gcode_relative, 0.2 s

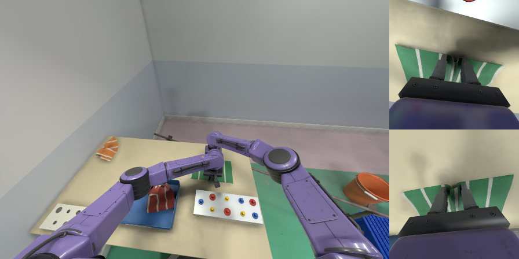R 596 -80 814, 1 0 -100, -5 -100 0, 35. L 478 -73 815, 4 -1 -100, 5 100 0, 35. Base. Head 3 44. Camera 130 5 1536, 72 4 -69, 5 -100 0

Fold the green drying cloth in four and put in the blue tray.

T1 G91 G1 X0.0 Y0.0 Z0.0 A0.0 B0.0 C0.0 S29.9
T2 G91 G1 X0.1 Y-1.0 Z0.1 A0.5 B-0.1 C0.2 S30.0
